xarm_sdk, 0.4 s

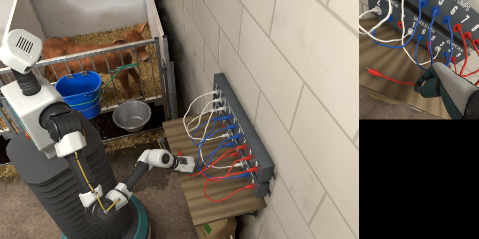R 387 -404 50, 12 8 -99, 87 -48 6, 0, tips 15 40 125, 17 50 125, 6 45 62, -10 43 56, -22 42 51. Base. Camera -142 -1088 1350, 40 54 -74, 76 -64 -5
arm.set_servo_cartesian([386.9, -404.2, 50.4, 176.4, -7.3, 61.5])
arm.set_gripper_position(0)
arm.move_thumb(15.1, 40.3, 124.9)
arm.move_index(17.1, 49.9, 125.2)
arm.move_middle(6.4, 45.1, 62.5)
arm.move_ring(-10.1, 42.8, 55.9)
arm.move_little(-21.7, 41.6, 50.9)
base.move(0.0, 0.0, 0.0)

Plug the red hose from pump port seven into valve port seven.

arm.set_servo_cartesian([380.8, -411.4, 24.7, 176.8, -9.9, 61.4])
arm.move_thumb(15.1, 33.5, 124.3)
arm.move_index(15.6, 60.1, 125.3)
arm.move_middle(6.4, 43.5, 69.3)
arm.move_ring(-10.0, 41.2, 61.6)
arm.move_little(-21.3, 39.5, 55.6)
base.move(0.1, -0.1, 0.0)
